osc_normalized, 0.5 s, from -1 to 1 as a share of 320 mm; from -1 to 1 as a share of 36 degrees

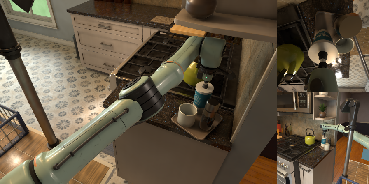R 576 678 167, 4 9 -99, 0 -100 -9, 0. Camera 592 -55 691, -33 70 -63, 90 43 0

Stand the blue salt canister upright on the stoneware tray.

[-0.006, -0.022, -0.044, -0.070, 0.028, 0.001, 1.00]
